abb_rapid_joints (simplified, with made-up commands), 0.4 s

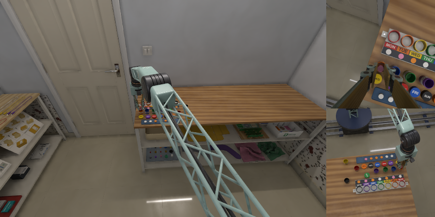R joints -18 79 31 -1 67 7, 1096 342 73, 5 0 -100, 19 -98 1, 21. Torso joints 208. Camera 66 205 870, 78 -5 -62, -6 -100 0
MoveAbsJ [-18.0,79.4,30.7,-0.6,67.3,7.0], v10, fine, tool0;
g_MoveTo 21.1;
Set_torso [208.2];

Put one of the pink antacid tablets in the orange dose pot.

MoveAbsJ [-17.8,79.1,31.9,-0.4,66.2,6.8], v20, fine, tool0;
g_MoveTo 18.0;
